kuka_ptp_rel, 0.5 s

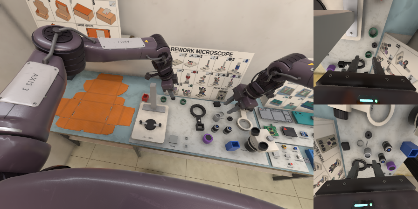R joints 102 50 -123 81 -57 26 21, 542 -285 122, -1 31 -95, -97 -22 -6, 40. L joints 95 15 -112 70 -54 17 63, 590 2 132, 7 -30 -95, 100 5 5, 40. Torso joints 727. Base. Camera 128 10 666, 56 10 -82, 16 -99 0

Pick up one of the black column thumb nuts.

R: PTP_REL {A1 -8.58, A2 1.37, A3 0.40, A4 -10.68, A5 4.21, A6 4.39, A7 1.85}
L: PTP_REL {A1 -9.70, A2 -9.59, A3 -0.63, A4 -22.08, A5 3.86, A6 3.97, A7 1.90}
